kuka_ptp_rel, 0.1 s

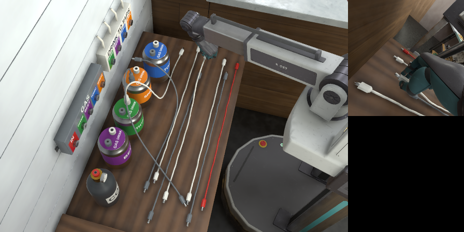R joints 9 75 178 -12 -102 160, 602 -138 830, 14 -1 -99, -97 -21 -13, 11, tips 15 33 122, 23 59 122, 5 59 123, -8 28 65, -17 31 57. Torso joints 709. Base. Camera 168 864 2155, 26 -42 -87, -85 -53 0

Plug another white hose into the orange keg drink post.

PTP_REL {A1 0.82, A2 0.99, A3 -16.2, A4 4.45, A5 2.87, A6 0.12}
GRIP(0.0)
